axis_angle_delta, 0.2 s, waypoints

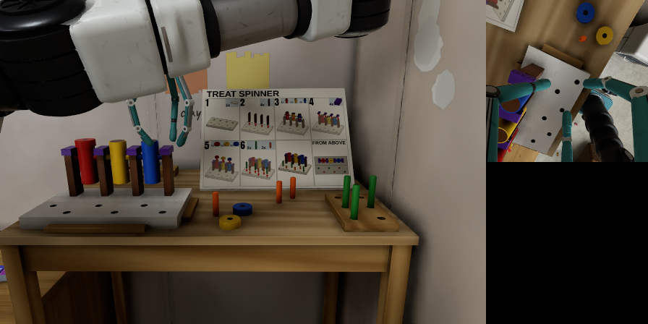R 345 -224 173, 0 0 -100, -100 0 0, 57, tips 0 -35 200, 30 17 200, -30 17 200. Camera -298 -439 287, 97 9 -24, 9 -100 -1

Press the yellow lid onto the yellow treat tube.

position: -1.5 -5.4 -2.7; rotation: -0.93 0.36 -0.01 0.5; gripper: 5.7; thumb: 0.0 0.0 0.0; index: 0.0 0.0 0.0; middle: 0.0 0.0 0.0
